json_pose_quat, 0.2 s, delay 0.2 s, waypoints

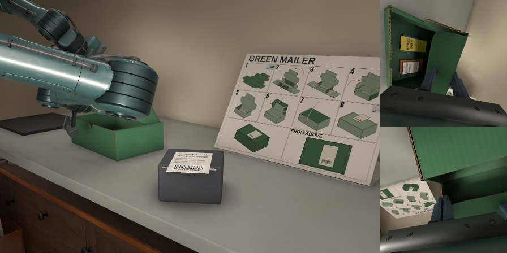R 507 -116 988, 95 -4 -31, 5 100 3, 2. L 531 11 1051, 72 -1 -70, 70 1 72, 37. Base. Camera -47 -865 1159, 70 67 -23, 69 -72 0
{"right": {"position": [0.507, -0.116, 0.988], "rotation": [0.589, 0.032, 0.808, -0.002], "gripper": 0.002}, "left": {"position": [0.531, 0.011, 1.051], "rotation": [0.280, 0.648, 0.655, 0.268], "gripper": 0.037}, "base": [0.000, 0.000, 0.000]}

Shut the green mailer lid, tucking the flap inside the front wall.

{"right": {"position": [0.501, -0.113, 0.988], "rotation": [0.585, 0.031, 0.811, 0.009], "gripper": 0.015}, "left": {"position": [0.547, 0.015, 1.049], "rotation": [0.285, 0.660, 0.644, 0.264], "gripper": 0.036}}
